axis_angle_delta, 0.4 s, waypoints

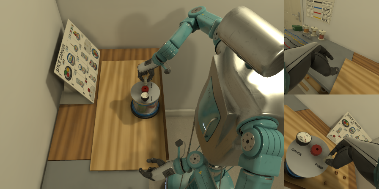R 370 -288 174, 0 0 -100, 100 -9 0, 4, tips 15 33 124, 16 59 125, 7 45 63. L 376 162 150, 62 -53 -57, -64 -76 0, 20, tips 15 -23 124, 15 -71 125, 7 -43 74. Base. Camera 385 593 1180, 0 -62 -79, -100 1 -1

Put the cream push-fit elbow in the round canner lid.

right position: 0.0 0.0 0.0; gripper: 0.8; thumb: 0.0 -0.3 0.0; index: 0.0 0.3 0.0; middle: 0.0 0.0 0.0
left position: 0.0 0.0 0.0; gripper: 2.0; thumb: 0.0 0.0 0.0; index: 0.0 0.0 0.0; middle: 0.0 0.0 0.0
